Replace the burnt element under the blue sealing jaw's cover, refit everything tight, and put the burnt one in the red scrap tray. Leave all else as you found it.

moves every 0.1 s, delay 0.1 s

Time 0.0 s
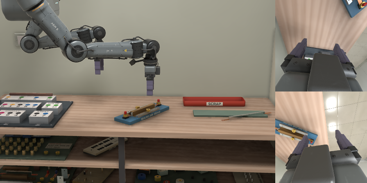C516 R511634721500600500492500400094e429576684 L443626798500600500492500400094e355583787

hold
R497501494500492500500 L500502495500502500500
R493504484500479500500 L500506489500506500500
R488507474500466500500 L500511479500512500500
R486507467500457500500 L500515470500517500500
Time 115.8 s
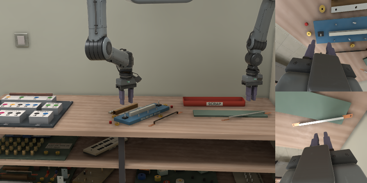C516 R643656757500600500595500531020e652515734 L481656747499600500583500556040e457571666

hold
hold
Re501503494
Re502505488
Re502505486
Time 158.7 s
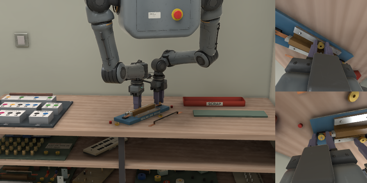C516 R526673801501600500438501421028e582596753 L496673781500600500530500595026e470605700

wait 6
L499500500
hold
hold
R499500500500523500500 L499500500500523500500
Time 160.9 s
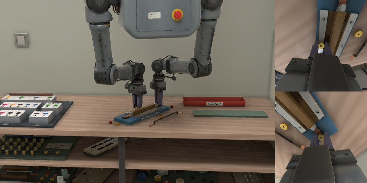C516 R525673801500600500472500596022e571606729 L496673781500600500561500420021e461606699

R501500500500554500500 L499500500500556500500
R501500500500554500500 L499500500500555500500
R501500500500554500500 L500500500500555500500
R501500500500555500500 L500500500500556500500
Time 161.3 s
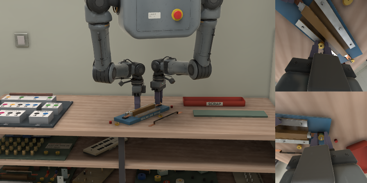C516 R525673801500600500553500585022e570607725 L496673781501600500482500402021e458605704

R501500499500555500510 L500500500500556500510
R500500499500554500500 L499500500500556500506
R500500499500547500500 L499500499500548501500
R500500499500509500500 L499500499500510501500
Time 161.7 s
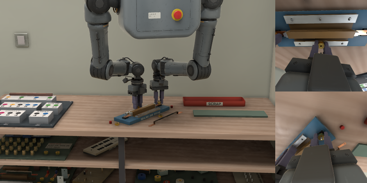C516 R526673801500600500598500518022e568607722 L496673781501600500415500448021e454602712

R500500499500467500500 L500500500500468500500
R501501499500448500500 L501500499500449499500
R500500500500445500500 L500500500500446500500
R499500501500445500500 L500500501500446501500
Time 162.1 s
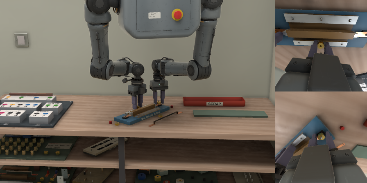C516 R526673801500600500590500543032e569607723 L495673781501600500431500428027e456603710

R500500501500446500500 L500500501500446501500
R500500500500446500500 L500500500501446500500
R500500500500446500500 L500500499501446500500
R500500500500446500500 L500500500500446500500
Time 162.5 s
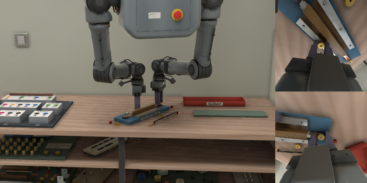C516 R526673801500600500529500596032e570606726 L495673781500600500507500400027e459605703

R500500500500446500500 L500500501500446500500
R500499500500446500500 L500500500500446500500
R500500499500446500500 L500499500500446501500
R499500500500446500500e503495516 L501500500500446501500
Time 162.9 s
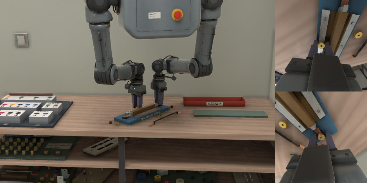C516 R526673801500600500449500586032e572605731 L495673781501600500578499437027e461606698

R500500501499445500500 L500500501500445500500
R500500500499446500500 L500500500500446500500
R500500500500446500500 L500500500500446501500
R500500500500446500500 L500500500500446501500
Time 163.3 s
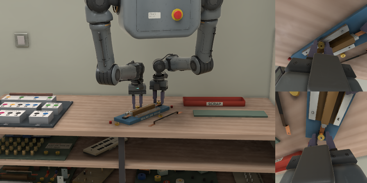C516 R525673801500600500402500520032e575603740 L495673781500600500599500515027e464606697

R500500500499446500500e512489524 L500500500501446500500
R500499500499446500500 L500500500501446500500
R500500499500449500468 L499500500500449500473
R501500500500467500500 L500500501500466500500
